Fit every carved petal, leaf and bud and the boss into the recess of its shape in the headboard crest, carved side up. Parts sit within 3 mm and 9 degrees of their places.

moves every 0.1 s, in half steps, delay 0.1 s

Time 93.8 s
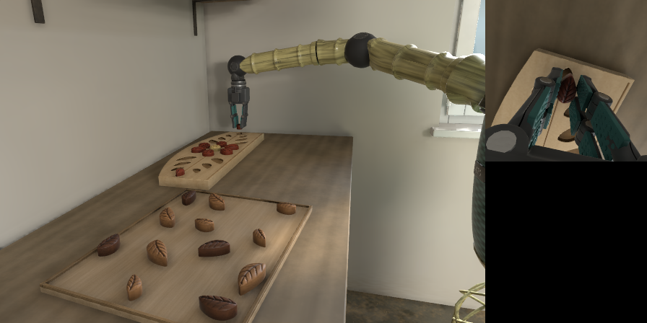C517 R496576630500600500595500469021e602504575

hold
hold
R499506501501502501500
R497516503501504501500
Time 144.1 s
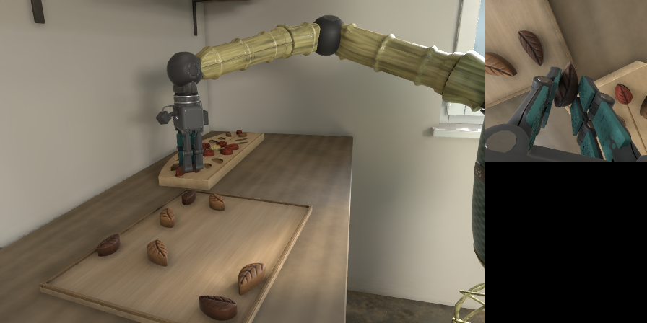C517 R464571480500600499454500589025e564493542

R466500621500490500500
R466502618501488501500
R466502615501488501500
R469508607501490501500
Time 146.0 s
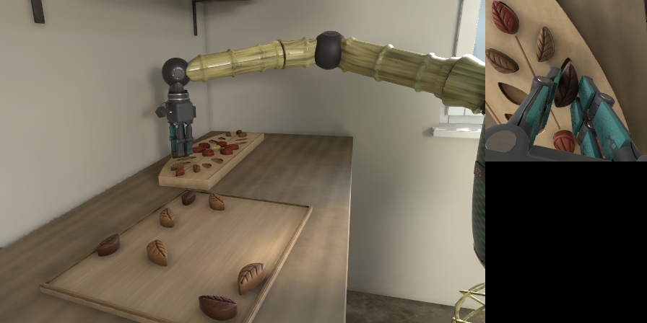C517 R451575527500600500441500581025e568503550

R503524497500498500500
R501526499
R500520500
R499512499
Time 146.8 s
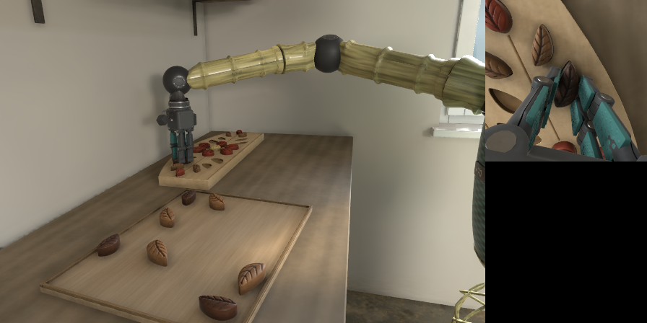C517 R451581527500600500441500581025e568506551

R498504504
R497502500
R500504497
R500504497
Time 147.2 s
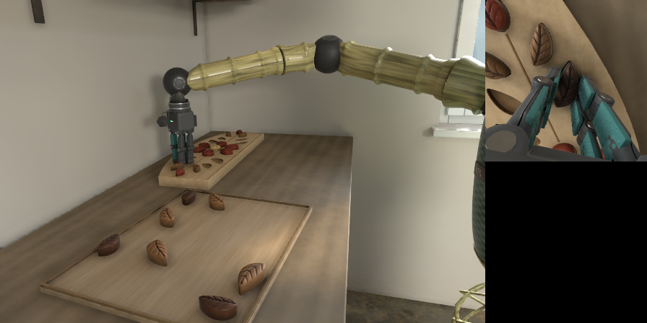C517 R451582527500600500441500581025e568506551

hold
hold
R500502500500500500510
R500502500500500500506
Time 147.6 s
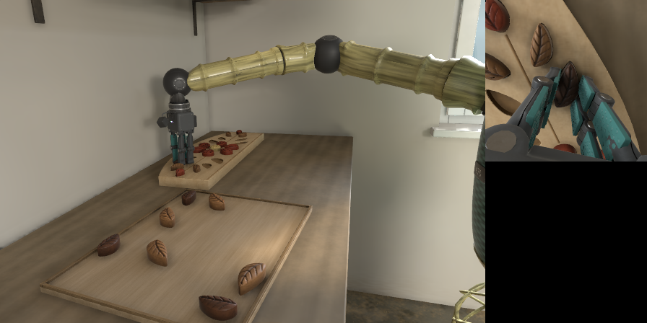C517 R451583527500600500441500581025e568506551

hold
hold
R500502497
hold
R500492497
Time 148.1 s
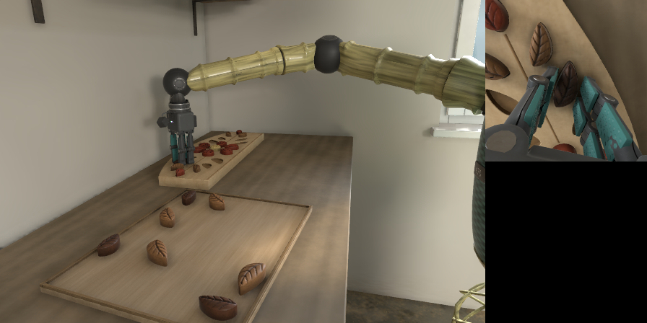C517 R451583527500600500441500581032e568506551

R500476497
R499456482
R496446449
R489454413500496500506
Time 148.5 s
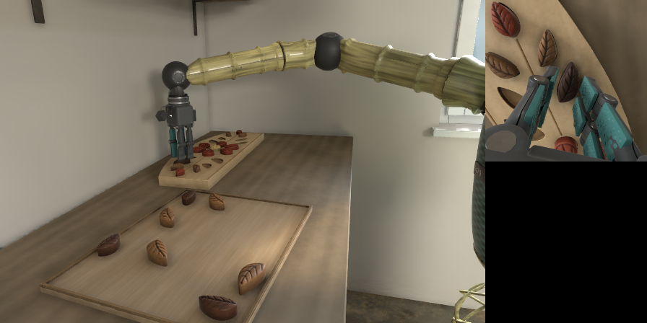C517 R451576524500600500441500581031e568504550

R486474386500490500500
R485490374500488500500
R484496369500486500500
R484498367500484500500
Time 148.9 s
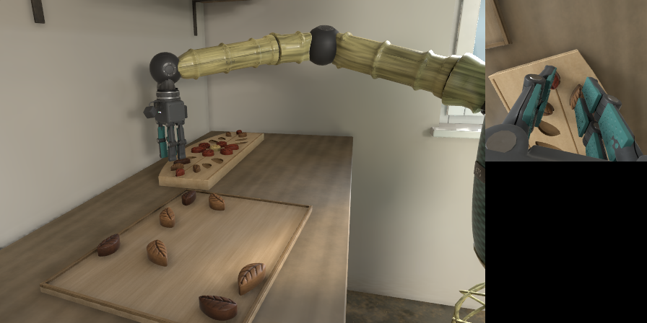C517 R448571499500600500435500576037e561499541

R484500369500484500500
R484500369500484500500
R484500369500484500500
R485500368499482501500
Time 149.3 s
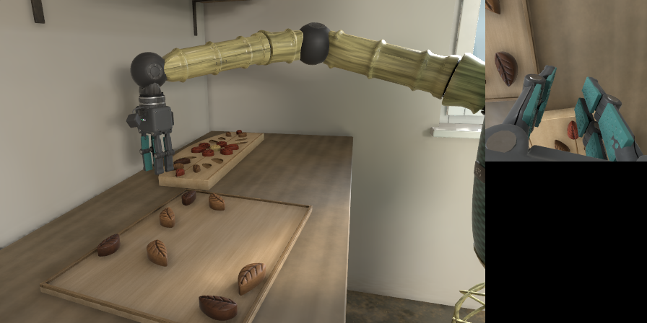C517 R444571470500600500426500567037e551498526

R485500368499482501500
R485500371500484500500
R484500369500484500500
R482502368500484500500
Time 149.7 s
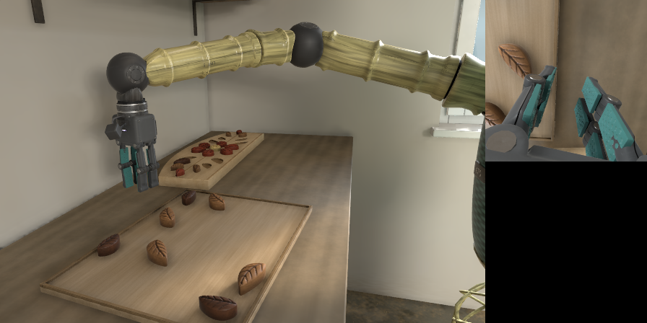C517 R440571440500600500418500557037e542499508

R484502369499484501500
R485510377499484501500
R487522388499486501500
R489530413500490503500
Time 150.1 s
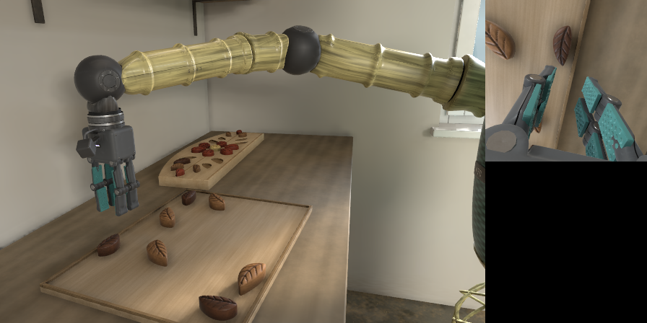C517 R437573412501600500412501547037e534503485

R493528443500494503500
R497518470500496500500
hold
hold
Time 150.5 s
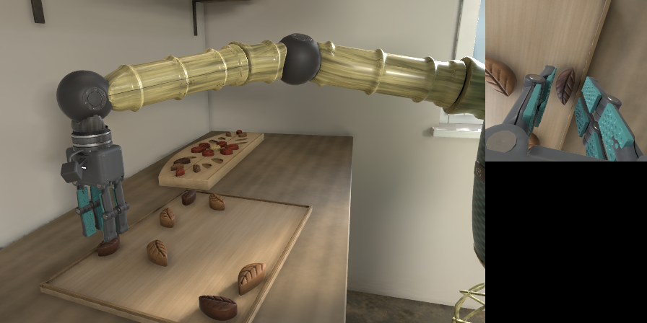C517 R435578401501600500409501542037e532508472

hold
hold
hold
R500500503
hold
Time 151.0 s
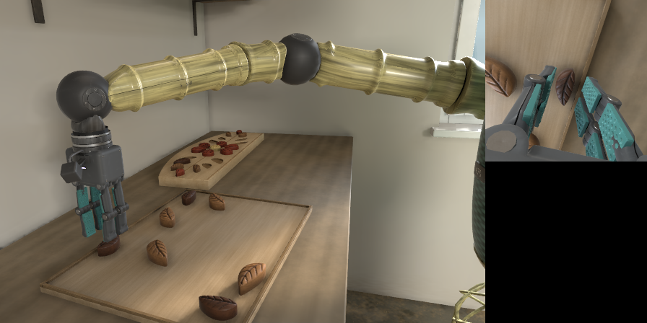C517 R435578401500600500409500542037e531508472

hold
hold
R504510499500490500500
R506522500499484501500
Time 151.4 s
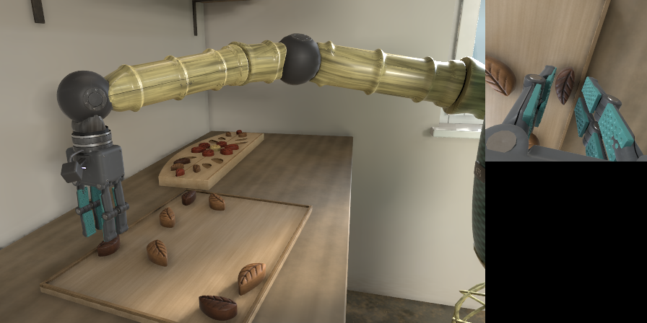C517 R435578402500600500409500542037e532508472

R503528500499488501500
R501526499
R501520499
R500514500500500500481
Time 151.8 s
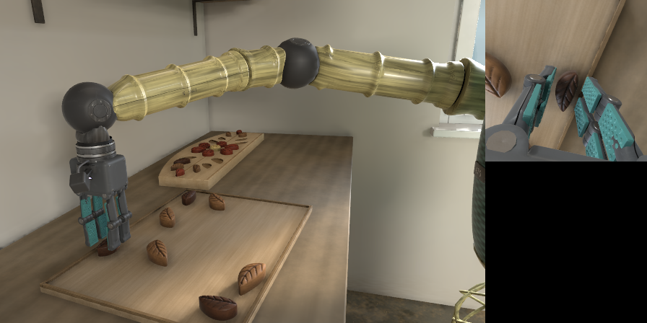C517 R436583402500600500406500535037e531510474

hold
hold
R501498499
R501496499
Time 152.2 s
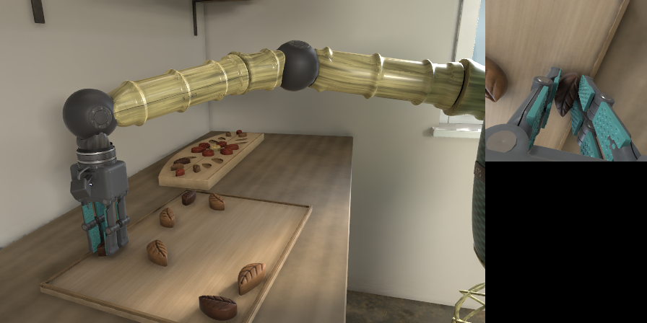C517 R436585402500600500406500535025e531512474

R500482500
R501464504500500500490
R509444527
R518438554501502499500
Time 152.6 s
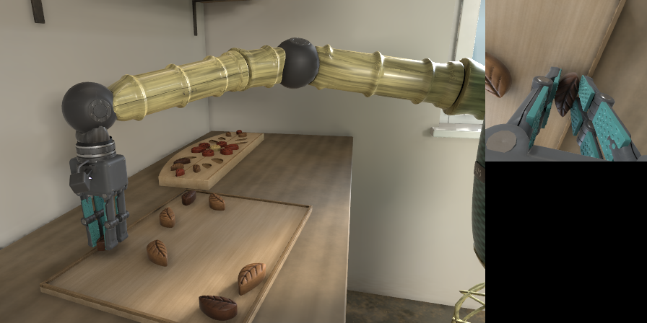C517 R436581402500600500406500535025e531509474

R526454591500504500500
R534478617500504500500
R538492630500506497500
R541498630500508497500
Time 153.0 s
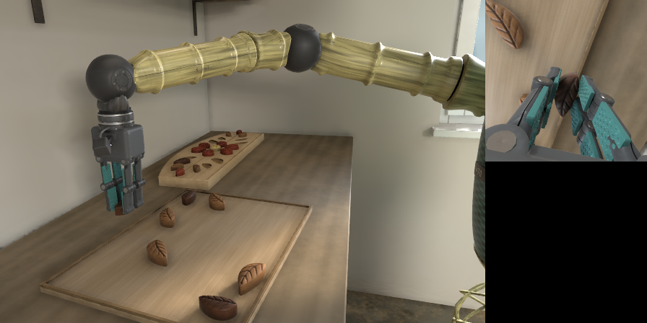C517 R441571420498600500407498537025e537501493

R539500625500510497500
R539498628500512497500
R539500631500514497500
R538502630500514500500
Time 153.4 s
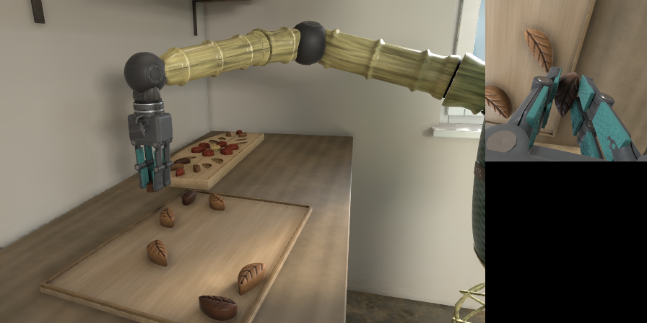C517 R450571448499600500410499543025e547498518

R538502630501512499500
R538498627501512499500
R538500627501512499500
R541502627500512497500
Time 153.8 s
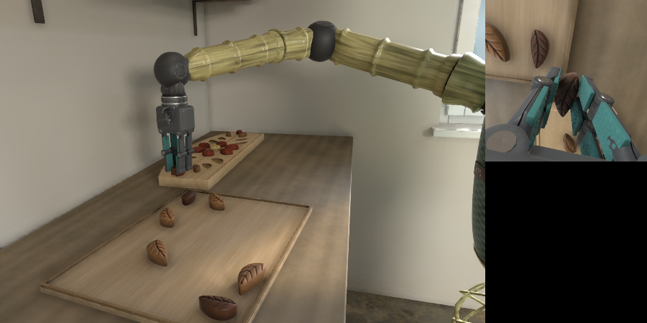C517 R459571476499600500414499552025e560496539

R539500625499512499500e567508574
R538498627500512500500e570510571
R538498627501512499500e568510563
R538500624501512499500
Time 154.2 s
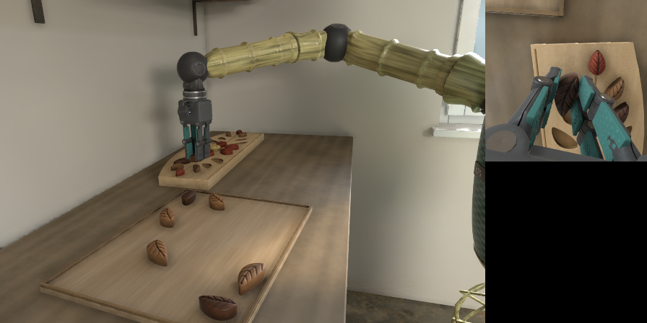C517 R467571505499600499420500559025e576498556

R536500623501512499500
R536498623500512500500
R538498624500512500500
R539500625501512499500
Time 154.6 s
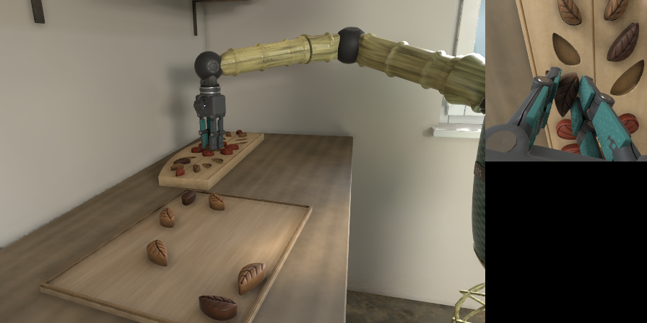C517 R476571533500600499425500567025e590500568

R538500624501512499500
R536498625501512501500
R538498624501512501500e550516530
R538500624501512499500e546520525
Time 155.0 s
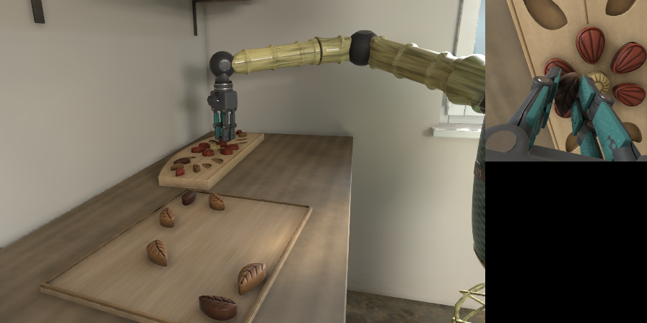C517 R485571561500600499432500573025e604502576

R536502623501512499500
R534504617503510500500
R530510601501508501500
R525514581500506500500
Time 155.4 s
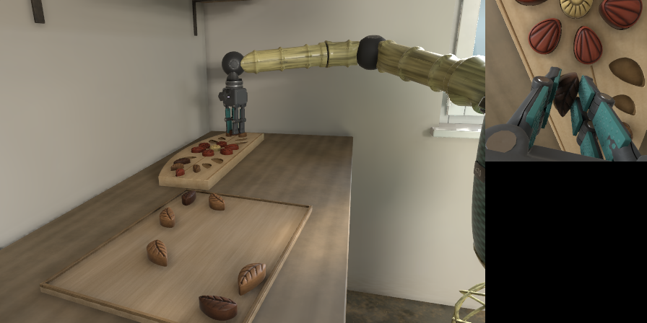C517 R493572589500600499439500579025e613506581

R517516556
R509512533503502500500
R504504513
hold
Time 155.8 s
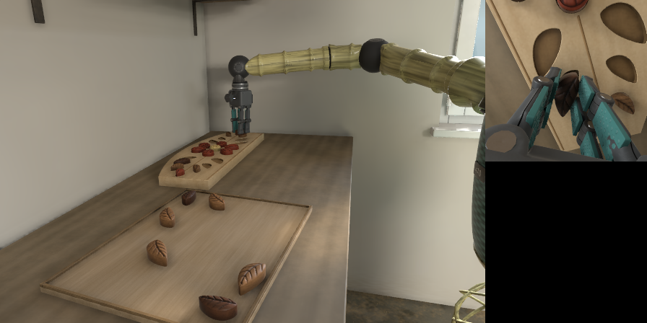C517 R497576603500600499441500581025e616508582

R500498497
hold
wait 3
R499496496
hold
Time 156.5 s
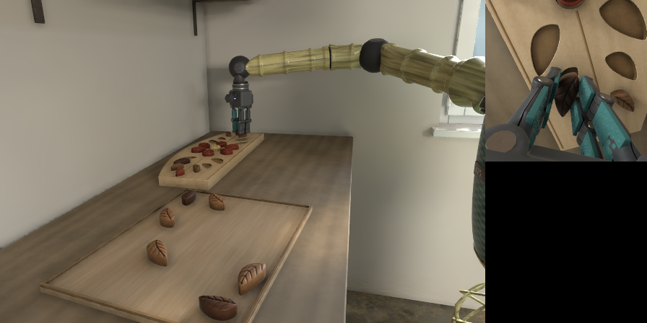C517 R497576603500600500441500581025e616508582

hold
hold
R499510501
R498522504
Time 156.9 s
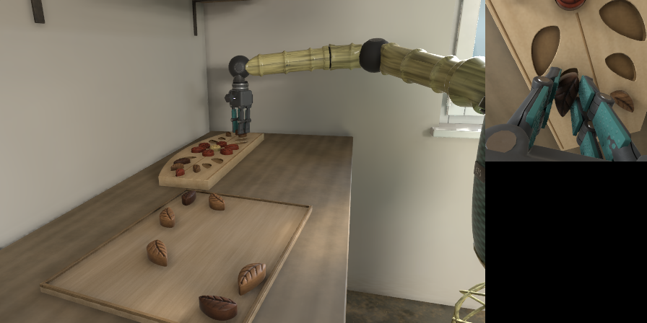C517 R497575603500600500441500581025e616508582

R499526501
R500520500
R500512497
R499506496
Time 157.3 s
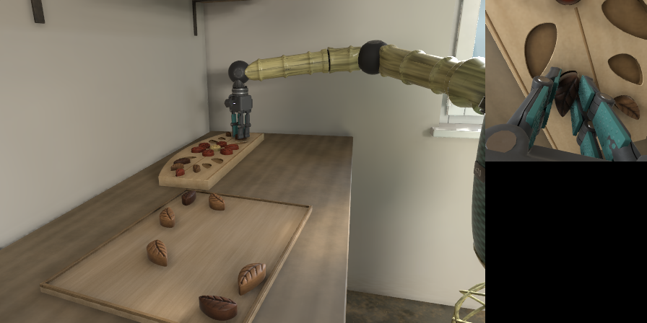C517 R497581603500600500441500581025e615510582

R500502497
R504500499
R503500500
R500500503
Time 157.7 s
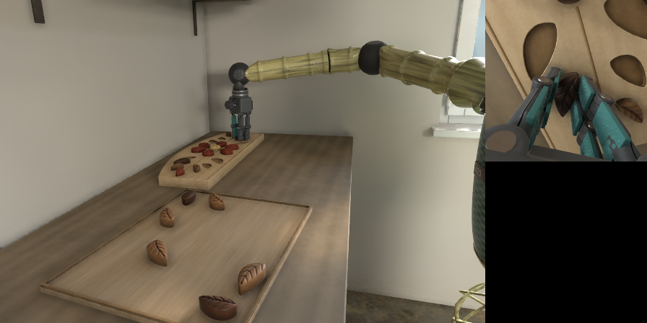C517 R497582603500600500441500581025e615510582

R499504501
R499504496
R500502497
hold
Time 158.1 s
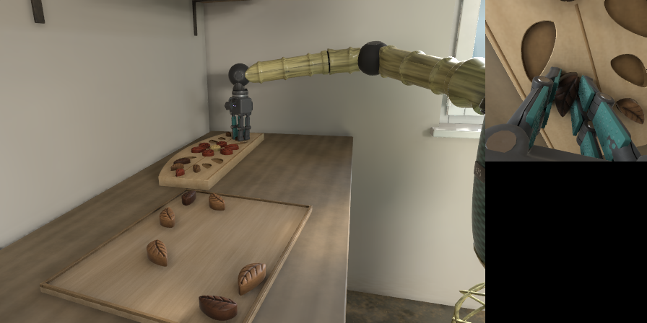C517 R497583603500600500441500581025e615511582

hold
R500502497500500500510
R500502497500500500506
hold
